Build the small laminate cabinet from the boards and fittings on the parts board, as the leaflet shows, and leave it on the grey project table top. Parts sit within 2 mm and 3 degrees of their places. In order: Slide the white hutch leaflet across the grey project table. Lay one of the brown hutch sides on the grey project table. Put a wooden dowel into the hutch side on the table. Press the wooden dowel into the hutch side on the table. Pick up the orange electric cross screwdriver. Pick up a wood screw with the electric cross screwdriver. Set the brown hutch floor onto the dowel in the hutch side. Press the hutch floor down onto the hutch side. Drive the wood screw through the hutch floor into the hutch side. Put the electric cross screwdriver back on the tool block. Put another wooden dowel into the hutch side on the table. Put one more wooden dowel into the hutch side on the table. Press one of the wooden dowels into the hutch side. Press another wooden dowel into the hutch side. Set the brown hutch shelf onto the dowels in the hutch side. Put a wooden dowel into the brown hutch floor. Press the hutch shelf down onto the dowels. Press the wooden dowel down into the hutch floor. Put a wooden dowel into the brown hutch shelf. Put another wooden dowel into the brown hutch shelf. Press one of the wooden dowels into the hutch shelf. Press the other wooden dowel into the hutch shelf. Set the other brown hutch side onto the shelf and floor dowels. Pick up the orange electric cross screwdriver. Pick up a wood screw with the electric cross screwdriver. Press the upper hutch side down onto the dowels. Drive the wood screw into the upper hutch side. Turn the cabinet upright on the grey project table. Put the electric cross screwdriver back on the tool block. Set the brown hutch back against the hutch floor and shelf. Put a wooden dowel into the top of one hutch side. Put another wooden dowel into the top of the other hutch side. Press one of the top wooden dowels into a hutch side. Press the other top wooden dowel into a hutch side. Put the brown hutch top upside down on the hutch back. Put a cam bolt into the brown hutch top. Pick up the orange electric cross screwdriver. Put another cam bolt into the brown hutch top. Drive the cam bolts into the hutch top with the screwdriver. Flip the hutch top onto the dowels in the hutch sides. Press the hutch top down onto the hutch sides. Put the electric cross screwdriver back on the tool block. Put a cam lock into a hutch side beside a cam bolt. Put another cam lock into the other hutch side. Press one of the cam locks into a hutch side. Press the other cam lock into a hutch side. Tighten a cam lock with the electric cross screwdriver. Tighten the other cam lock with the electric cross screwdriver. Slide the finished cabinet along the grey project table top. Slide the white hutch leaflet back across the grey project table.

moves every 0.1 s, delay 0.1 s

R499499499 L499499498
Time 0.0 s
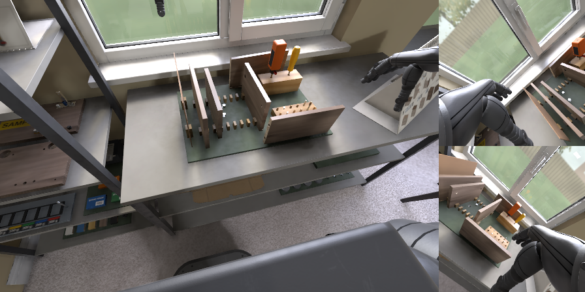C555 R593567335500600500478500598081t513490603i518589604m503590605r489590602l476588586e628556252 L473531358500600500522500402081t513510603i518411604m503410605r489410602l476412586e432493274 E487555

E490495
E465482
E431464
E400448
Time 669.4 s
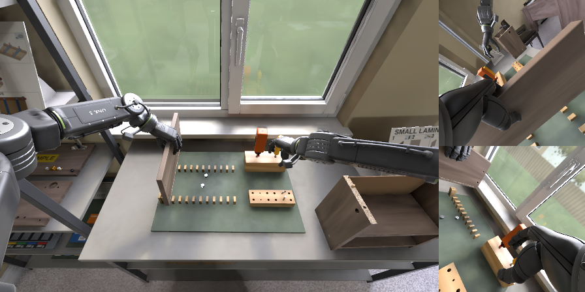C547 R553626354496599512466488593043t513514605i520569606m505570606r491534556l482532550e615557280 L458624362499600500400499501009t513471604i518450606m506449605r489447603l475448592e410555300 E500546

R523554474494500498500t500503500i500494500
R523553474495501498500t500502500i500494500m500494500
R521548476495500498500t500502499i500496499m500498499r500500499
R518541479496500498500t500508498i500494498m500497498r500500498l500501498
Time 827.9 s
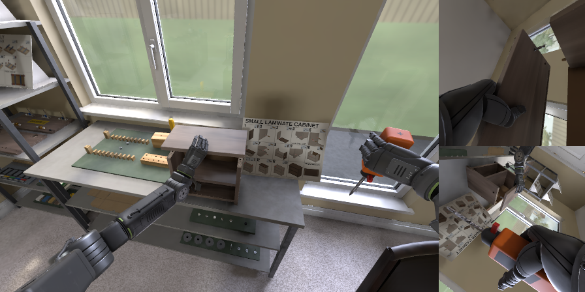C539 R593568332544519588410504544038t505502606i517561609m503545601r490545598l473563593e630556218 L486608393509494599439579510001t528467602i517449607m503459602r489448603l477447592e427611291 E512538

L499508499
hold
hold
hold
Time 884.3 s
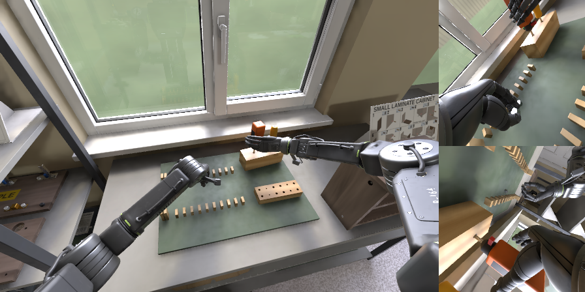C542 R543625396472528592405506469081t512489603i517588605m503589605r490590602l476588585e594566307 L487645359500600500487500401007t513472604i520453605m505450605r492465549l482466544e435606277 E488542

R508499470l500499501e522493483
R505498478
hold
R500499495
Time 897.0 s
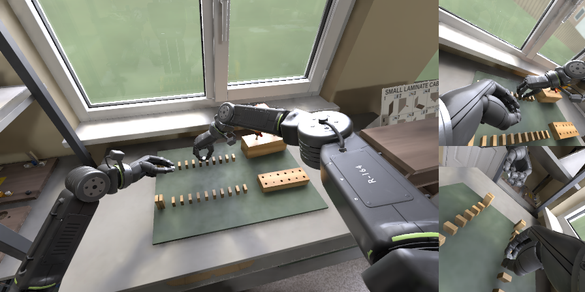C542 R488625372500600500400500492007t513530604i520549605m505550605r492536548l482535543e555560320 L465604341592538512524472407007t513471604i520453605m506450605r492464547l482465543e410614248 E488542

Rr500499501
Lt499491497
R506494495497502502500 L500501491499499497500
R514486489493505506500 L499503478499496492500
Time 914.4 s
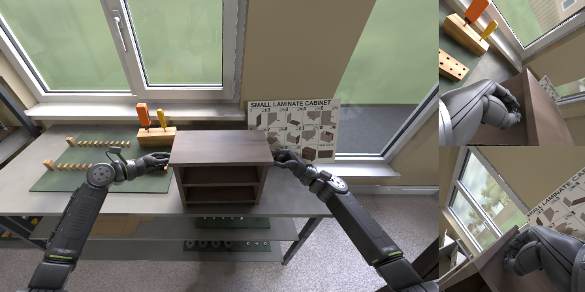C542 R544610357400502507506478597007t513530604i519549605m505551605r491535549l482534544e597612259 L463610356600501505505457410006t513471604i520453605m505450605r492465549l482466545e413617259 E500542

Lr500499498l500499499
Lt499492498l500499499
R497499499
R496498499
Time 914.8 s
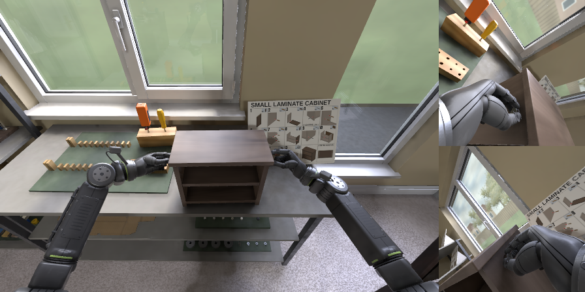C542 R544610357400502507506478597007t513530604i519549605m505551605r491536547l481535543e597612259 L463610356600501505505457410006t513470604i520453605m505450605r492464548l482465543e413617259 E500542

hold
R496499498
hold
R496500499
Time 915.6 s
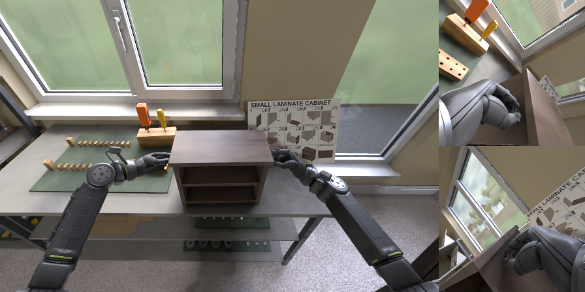C542 R543610357400502507506478597007t513531604i519549605m505551605r491536547l481535543e597612259 L462610356600501505505457410006t513470604i520453605m505450605r492464547l482465543e413617260 E500542

R496499500
R496498500
R496498499
R496499499
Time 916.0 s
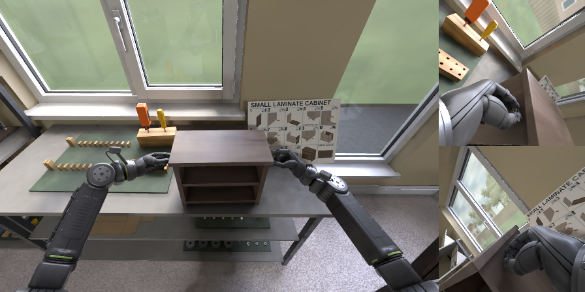C542 R543610357400502507506478597007t513530604i519549605m505551605r491536547l481535543e597612259 L462610357600501505505457410006t513470604i520453605m505450605r492464547l482465543e413617260 E500542

Lt498493497r500500499
hold
hold
R497499499t501506498m500497499 L500499499
R498499499t500504499i500497499 L498499499t498495499i500501500m500504499r500500501
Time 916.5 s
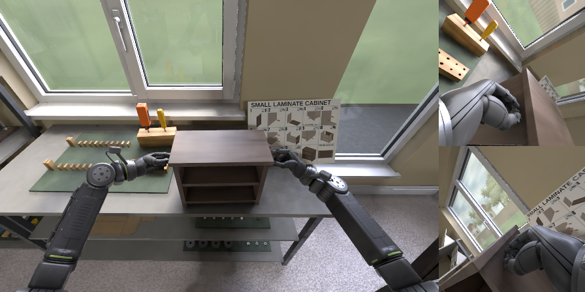C542 R543610357400502507506478597007t513531604i519549605m505551605r491536547l481535543e597612259 L462610356600501505505457410006t513471603i520453605m505450605r492464547l482465543e413617259 E500542

Rt500503499m501498499r500500501l501499501 Lt498496499l501501501
Ri500498499r500499502 Lt499497499i501500500m500503499r500501502
R499499499t500502499l501499502 Lt499498500m500502499r500501502l500501502
Rt500502500m500498500r500499502 L498499498r500501503l500501502
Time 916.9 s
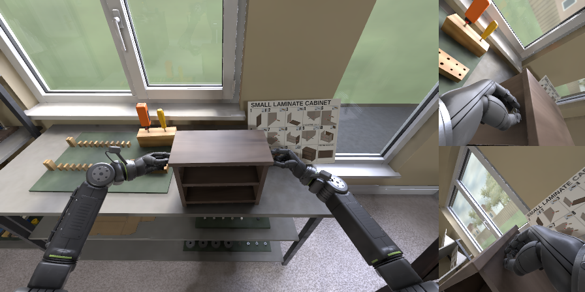C542 R543610357400502507506478597007t512530604i520549605m506551605r491536548l482534544e597612259 L462610356600501505505457410007t513471604i520453605m505450605r492464548l482466544e413617259 E500542

R500499499l500500502 Li499501500l500501502
Rt501502500i499499500r500500502 L498499499r500500502
R500499499 L498499499
R500499499l500499501
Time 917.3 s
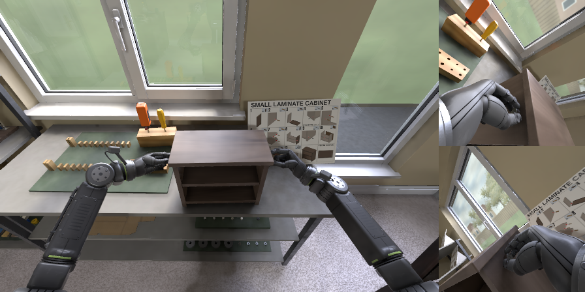C542 R544610357400502507506478597008t512529604i520549605m506551606r491535551l482534546e597612259 L462610356600501505505457410008t512472604i520453606m505449605r492465551l482467546e413617259 E500542

hold
hold
Rt500504499i500497499m500498499 Lt500496499i500502499m500504499l500500501
Rt501509497i500495498m499496498 Lt500492497i499504498m500506498r500500499l500499500
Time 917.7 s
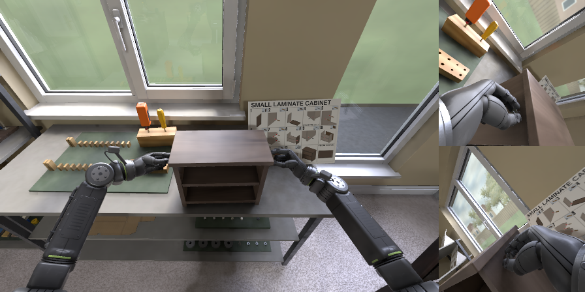C542 R544610357400502507506478597009t513529604i519550606m506551605r491535552l482533547e597612259 L462610356600501505505457410008t512472604i520453606m505449605r492465552l482467546e413617259 E500542

R499499499t501511496i499494498m499494497r500500498l501501498 L500500499t500491497r500500498l501499498
R498499499 L501500499t500493498i500502499
Rt501509497m500495498r500500498 L502500499r500500498
R498499499t501507498i499496499m500496499r500501498l500500498 L502499499r500499498l500499499
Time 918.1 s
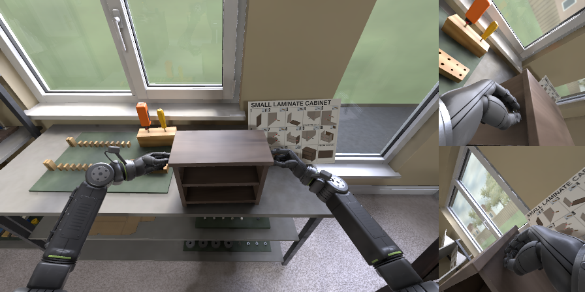C542 R544610357400502507506478597006t513531604i520549605m505550605r491535550l482534545e597612259 L462610356600501505505457410006t513471604i520454605m506450605r492465550l482466545e413617259 E500542

R497499499 L503499499
Rt501509497i499495498m500495498r500501498l500501499 L503499499
R496499499t501510497i499494498l500501499 L503499499
R495499499m500494498 L504499499t500492497m499506497r499500499l500500499
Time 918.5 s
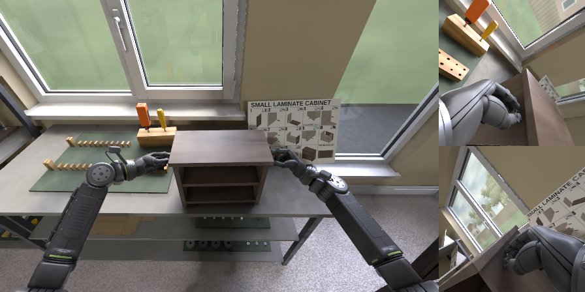C542 R543610357400502507506478597007t513531604i520549605m505551605r491536548l482534543e597612259 L462610356600501505505457410006t513471604i520455605m506450605r492464548l482465544e413617259 E500542

Ri499494498 Lt500490497i499502499m499507497
Rt501510497 Li499503499
Rm500494497 Lt500490497
Lr500499499
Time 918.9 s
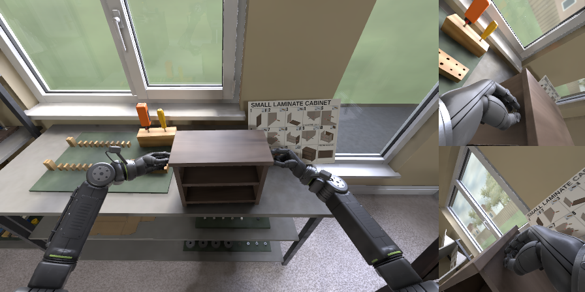C542 R543610358400502507506478597006t513531604i520549605m505551606r492536547l482535543e597612259 L462610357600501505505457410006t512470604i520455605m505450605r491464547l482465543e413617260 E500542

Lm500508497
hold
hold
R497499499t501505499i499497499m500497499 L502499499t500495498i500501499m499504498
R498499499t500499500i500500501m500499500 L501499499t499500500i500501500m499500500
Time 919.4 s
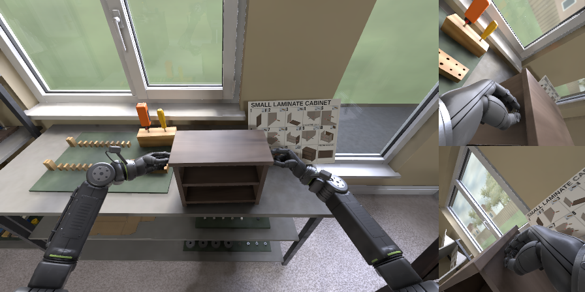C542 R543610358400502507506478597006t513531604i520549605m505551605r492536547l482535543e597612259 L462610357600501505505457410006t512470604i520455605m506449605r491464547l482465543e413617260 E500542

Ri500501500m500501500 L500499499t500501500i500499500m500499500
R498499499t500498500i500501500m500501500 Lt500502500i500498500m500498500
Rt500498500i500503499m500502499 Lt500503500i500497500m500498500
Rt500497500m500503499 Lt500503500i500497500m500497500
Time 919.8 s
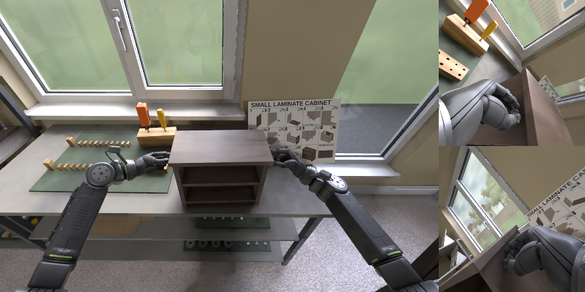C542 R543610357400502507506478597009t512530604i520550606m505553606r492536547l482535543e597612259 L462610357600501504505457410009t512472604i520453605m505447605r491464547l482465543e413617260 E500542

Rt501493501i500506500m500505500r500500501l500499503 Lt500507501i500492501m500495500r500501503l500500501
Rt501491501m500503500r500497503 Lt501508501i500492501l500502505
Rt501490501r500498505l501499505 Lt501509501r500502506l500501503
Rt501490501r500499503 Lt501508501m501500500r500500503
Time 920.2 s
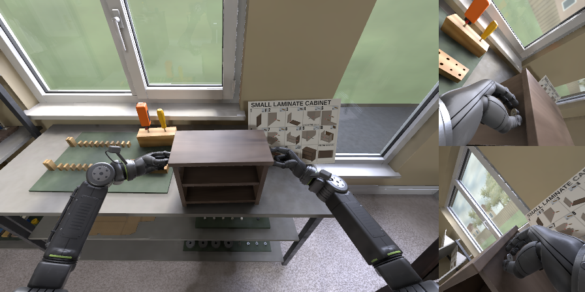C542 R543610358400502507506478597018t513526603i520556606m505557605r492534550l481534545e597612259 L462610356600501505505457410019t512476604i520445606m505443605r491465550l482466546e413617259 E500542

R499499498t500491502r500500502l500500502 L500499498t500507501m500501500r500499503l501501502
R500499498t500492502r500500502l500500501 L498499498m500501500r500500502l501501503
R501499498t500492502l500500501 L497499498l501501503
R503499498r500500502 L495499499
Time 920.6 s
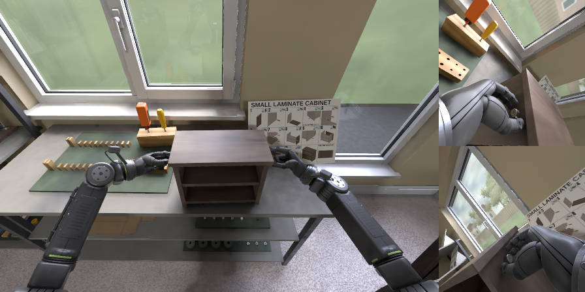C542 R544610358400502507506478597024t513520605i520556606m505557605r492534553l482534548e597612259 L462610356600501504505457410026t513482605i520444606m505443605r491465554l482467549e413617259 E500542

R505499499r500500502l500500501 L493499499t500497500r500501501
R507500500t500501500 L491499499t500495500
R509500500t500505499 L491499499
R509499499t500506499l501499500 L491499499t500497500r500500501
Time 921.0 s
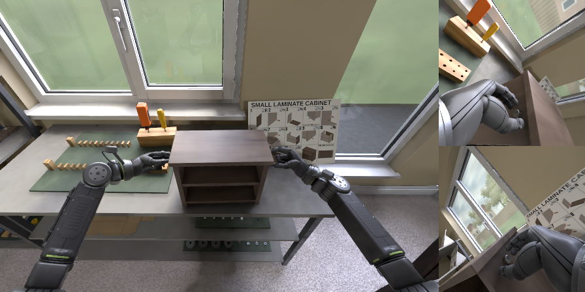C542 R546610358400502507506478597027t513517605i520556606m505557605r492534555l482534550e597612259 L460610356600501505505457410024t513480605i520444606m505443605r491466555l482468550e412616259 E500542

R507499499 L493499499
R504499499
hold
hold
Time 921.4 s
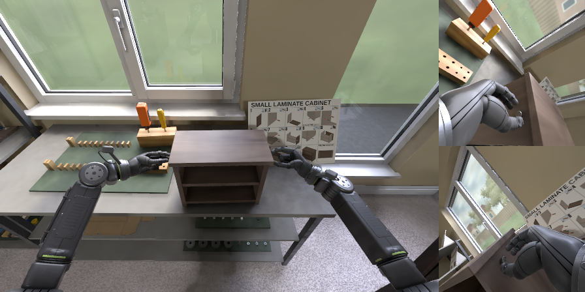C542 R548610358400502507506478597023t513521605i520556606m505557605r492534555l482533550e598612259 L458610356600501505505457410022t513478605i520444606m505443605r492466556l482468550e411616259 E500542

Rl500500501
hold
Rt500505500i500494500m500496500 Lt500494500i500506500m500505500
hold
Rt500505500i500494500m500496500 Lt500494500i500507500m500505500
Rt500505500i500494500m500496500 Lt500494500i500507500m500505500
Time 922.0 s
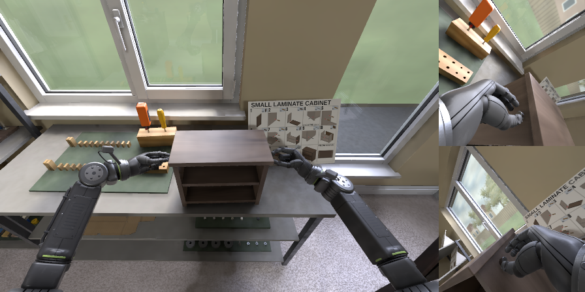C542 R548610358400502507506478597014t513526605i520551606m505553605r492534555l482533550e598612259 L458610356600501505505457410012t513473605i520449606m505448605r492466556l482468550e411616259 E500542

Rt500505500i500494500m500496500 Lt500495500i500507500m500505500
Rt500505500i500493499m500496500 Lt500494500i500507500m500505500
Rt500505500m500496500 Lt500494500m500505500
Rt500505500i500497500m500496500
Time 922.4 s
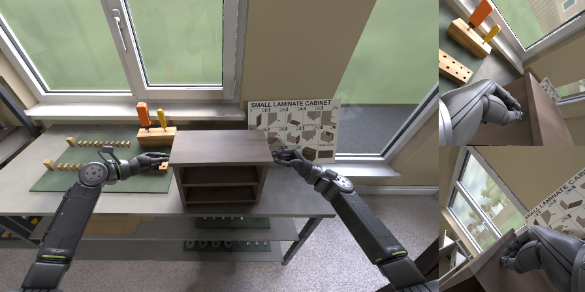C542 R548610358400502507506478597002t513531605i520544605m505549605r492534555l482533550e598612259 L458610356600501505505457410000t513467605i520457606m505454606r492466556l482468550e411616259 E500542

Rt500505500m500495500 Lt500493498i499503499m500503499r500500499
Rm500495500 Lt500495498i499501499m500502499r500500498l500499499
Rt500504499i499497499m500499500
Rt500507498i499496499m500498499r500500499l500500499
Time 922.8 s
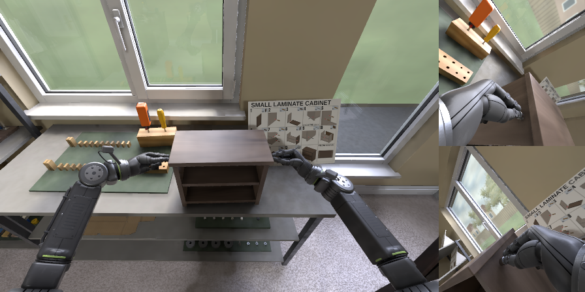C542 R548610358400502507506478597000t513535605i520543606m505543605r492534555l482533550e598612259 L458610356600501505505457410000t512465605i520459605m505456605r492466554l482467549e411616259 E500542

Rt500505498i499497499m500499499r500500498l500500498 Lt501495499i500501500
Ll500500499
Lr500500499
L501500499t501496499i500501500
R497500499t501505498r500501499l500501499 L503501499t501497499
